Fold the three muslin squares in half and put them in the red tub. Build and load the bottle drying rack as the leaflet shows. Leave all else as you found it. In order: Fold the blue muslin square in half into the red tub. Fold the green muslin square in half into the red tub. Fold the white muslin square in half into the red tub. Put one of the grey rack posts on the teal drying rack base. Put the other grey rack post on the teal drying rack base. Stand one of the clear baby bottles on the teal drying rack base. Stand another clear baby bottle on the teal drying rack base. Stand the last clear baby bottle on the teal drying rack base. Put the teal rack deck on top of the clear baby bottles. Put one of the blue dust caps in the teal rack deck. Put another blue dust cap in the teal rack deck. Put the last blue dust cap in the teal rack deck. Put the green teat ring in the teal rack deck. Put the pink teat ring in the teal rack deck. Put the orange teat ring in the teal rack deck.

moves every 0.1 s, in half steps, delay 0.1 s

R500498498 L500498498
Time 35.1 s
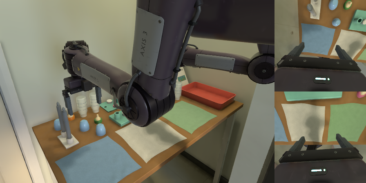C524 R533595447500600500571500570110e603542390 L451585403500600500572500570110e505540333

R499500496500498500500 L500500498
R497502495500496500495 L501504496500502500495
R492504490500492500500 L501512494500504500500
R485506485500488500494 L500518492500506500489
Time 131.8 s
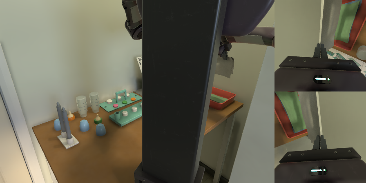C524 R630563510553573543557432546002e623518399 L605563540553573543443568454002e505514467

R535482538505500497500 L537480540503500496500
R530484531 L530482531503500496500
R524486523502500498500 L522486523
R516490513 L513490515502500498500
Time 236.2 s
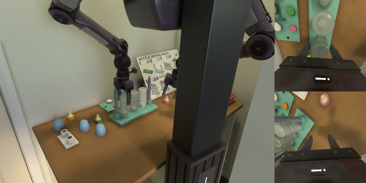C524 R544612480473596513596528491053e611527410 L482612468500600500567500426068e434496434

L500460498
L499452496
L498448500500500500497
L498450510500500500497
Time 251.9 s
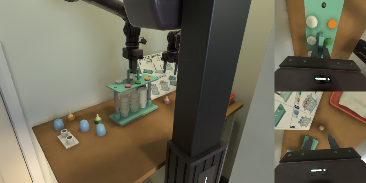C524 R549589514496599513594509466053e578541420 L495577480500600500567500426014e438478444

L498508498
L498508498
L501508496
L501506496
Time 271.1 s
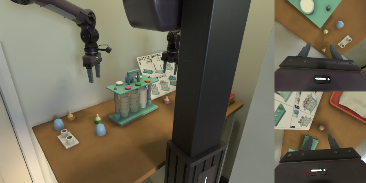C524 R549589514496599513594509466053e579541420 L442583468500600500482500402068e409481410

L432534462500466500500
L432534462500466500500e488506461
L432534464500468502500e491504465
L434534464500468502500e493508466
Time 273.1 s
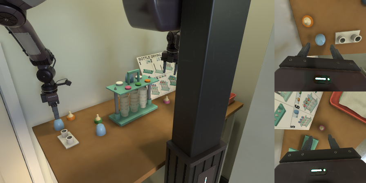C524 R549589514496599513594508466053e579541420 L397619446500600500551500414071e409495395

hold
hold
L504496499
hold
L504496501
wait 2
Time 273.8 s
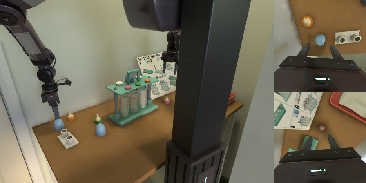C524 R549589514496599513594508466053e579541420 L398619446500600500551500414071e409495395

hold
L502504498
L502512500500500500496
L502524500
L502532500500500500494
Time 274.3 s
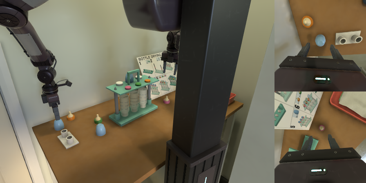C524 R549588514496599513594508466053e579541420 L398622447500600500551500414071e410497396

L502534500
L502534500
L502532498
L502530498500500500496
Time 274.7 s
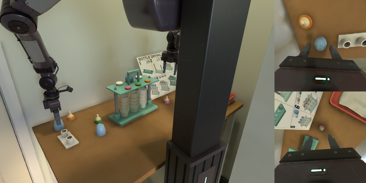C524 R549588514496599513594508466053e579541420 L398630447500600500551500414065e414503400

L502526498
L502524498
L502518500
L502510498
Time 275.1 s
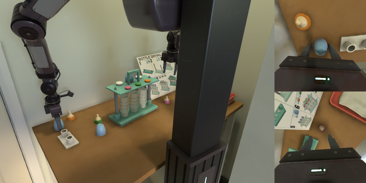C524 R549589514496599513594508466053e579541420 L397636447500600500551500414061e418508404

hold
hold
hold
L502498500500500500475
hold
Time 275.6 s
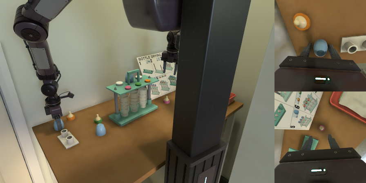C524 R549588514496599513594508466053e579541420 L398636447500600500551500414061e418508404

hold
hold
hold
hold
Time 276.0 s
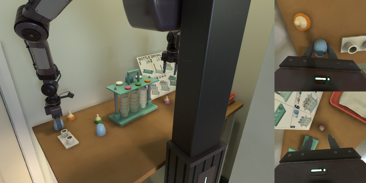C524 R549589514496599513594508466053e579541420 L398636447500600500551500414046e419508404

hold
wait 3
L502488498
L502476498
L502460498e476468489
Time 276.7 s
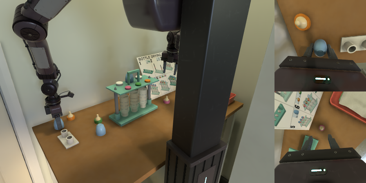C524 R549589514496599513594508466053e579541420 L398634447500600500551500414045e417506403

L506446499
L512430502
L519420506498498500500
L530418514
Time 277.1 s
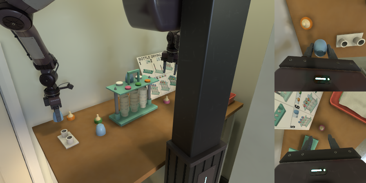C524 R549588514496599513594508466053e579541420 L400619448500600500552500414045e409496396

L541424521500498500500
L551428529500498500500
L559434533500498500500
L560434535500496500500e496476518
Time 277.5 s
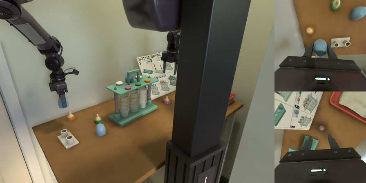C524 R549589514496599513594508466053e579541420 L410604454500600500553500415045e406489394

L562436535498496500500
L562436535
L562436535500498500500
L562436537500496500500
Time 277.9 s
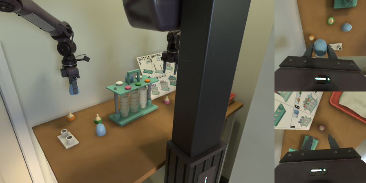C524 R549589514496599513594508466053e579541420 L424589462500600500555500416045e406485399

L564440538500496500500
L565450540500496500500
L566458544500496500500
L572470547498494500500e527488569
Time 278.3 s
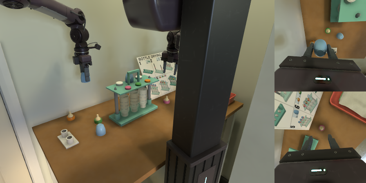C524 R549589514496599513594508466053e579541420 L438578471500600500558500418045e409484408

L575480550500494500500e535482579
L575488554500494500500e542488576
L576492557500494500500e549486578
L576494557500494500500e558490577
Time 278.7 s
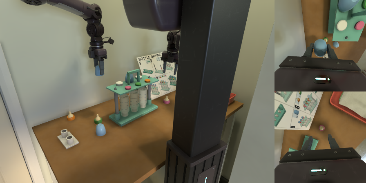C524 R549589514496599513594508466053e579541420 L454575484500600499562500421045e418480425

L576496557502494500500e560498567
L577496555502494500500
L575496554500494500500
L572496547500494500500
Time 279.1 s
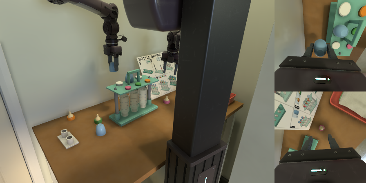C524 R549589514496599513594508466053e579541420 L471574497500600499565500424045e433481440

L570498537502494500500
L567500524502496498500
L561502511
L556504497
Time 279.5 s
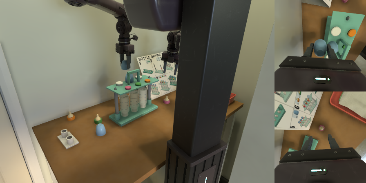C524 R550589514496599513594509466053e579541420 L487575503500600500568500426045e445482447

L553506491
L548508487
L542510486500498500500
L533512488
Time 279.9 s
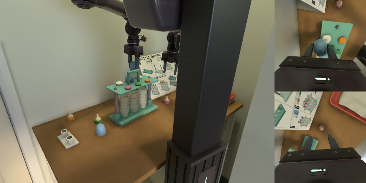C524 R549589514496599513594509466053e579541420 L498577501500600500568500427045e451485449

L522514492
L512516492
L507516493
L503514495
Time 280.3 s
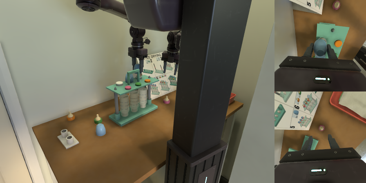C524 R549589514496599513594509466053e579541420 L501581500500600500568500427045e454487449

L501512496
L499508496
L499504496
hold
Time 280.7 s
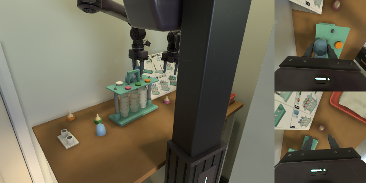C524 R549589514496599513594509466053e579541420 L501583500500600500568500427045e455488449

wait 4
L497500495
hold
L499498496
hold
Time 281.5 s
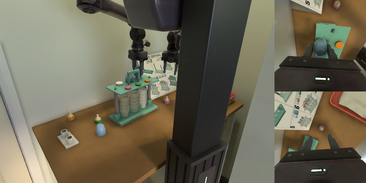C524 R549589514496599513594509466053e579541420 L501583499500600500568500427045e454488449

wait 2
L501500496
L501500494
L504502493
L503502495
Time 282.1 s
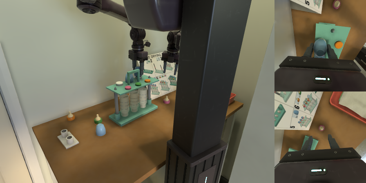C524 R549589514496599513594509466053e579541420 L502583499500600500568500427045e455489449

L503504495
L501506496
L498506498
L498506498
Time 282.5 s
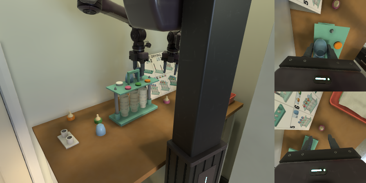C524 R549589514496599513594509466053e579541420 L502585499500600500568500427045e455490449

L499508496
L499508496
L498506498
L500506498
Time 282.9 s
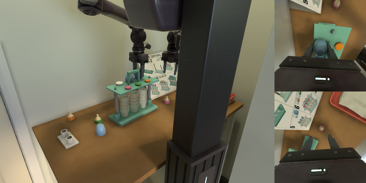C524 R549589514496599513594509466053e579541420 L502587499500600500568500427045e456491448

L501506496
L501504496
hold
hold
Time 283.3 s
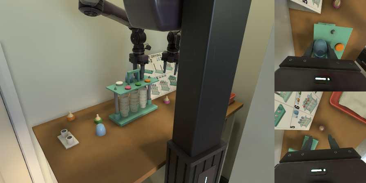C524 R549589514496599513594509466053e579541420 L502588499500600500568500427045e456491448

hold
L498498498500500500513
hold
hold
hold
